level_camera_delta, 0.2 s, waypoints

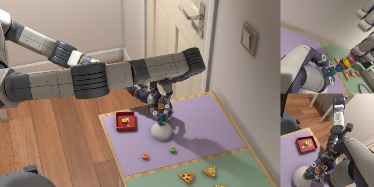R 63 1006 1200, 0 100 0, -69 0 73, 22, tips 15 28 124, 23 65 125, 6 65 125, -10 41 66, -21 39 59. L 65 1098 1205, 10 21 -97, -99 1 -10, 6, tips 15 -35 125, 25 -55 126, 7 -57 125, -10 -43 56, -22 -42 51. Camera 1973, -1 63 77, 100 1 0

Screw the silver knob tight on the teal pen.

R500500499499500500500t500500500m500500500r500500500l500500500 L500500499500500500494t503482494i497511495m499507497r500500500l500500500
